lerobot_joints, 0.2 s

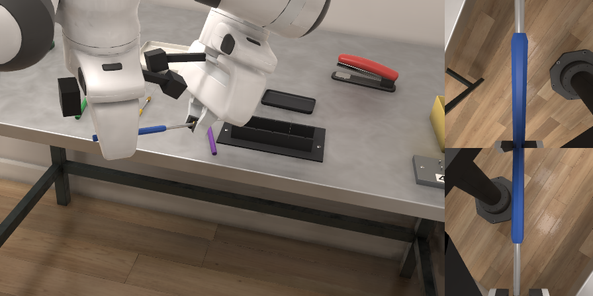R joints -24 36 57 107 -7 66 -92, 551 -52 130, -39 22 -89, 76 62 -19, 16. L joints -44 21 84 133 -38 50 15, 465 52 138, 10 9 -99, -77 -62 -13, 8. Camera -57 -245 516, 81 20 -56, 29 -95 8
{"right_j1.pos": -24.0, "right_j2.pos": 35.8, "right_j3.pos": 57.1, "right_j4.pos": 106.9, "right_j5.pos": -7.1, "right_j6.pos": 66.4, "right_j7.pos": -92.0, "right_grip.pos": 20, "left_j1.pos": -43.8, "left_j2.pos": 20.7, "left_j3.pos": 84.3, "left_j4.pos": 132.7, "left_j5.pos": -37.7, "left_j6.pos": 50.5, "left_j7.pos": 14.7, "left_grip.pos": 10}

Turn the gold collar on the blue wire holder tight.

{"right_j1.pos": -30.1, "right_j2.pos": 32.8, "right_j3.pos": 61.2, "right_j4.pos": 114.9, "right_j5.pos": -5.4, "right_j6.pos": 54.3, "right_j7.pos": -97.3, "right_grip.pos": 20, "left_j1.pos": -46.3, "left_j2.pos": 27.4, "left_j3.pos": 84.9, "left_j4.pos": 131.5, "left_j5.pos": -33.4, "left_j6.pos": 51.6, "left_j7.pos": 9.9, "left_grip.pos": 0}
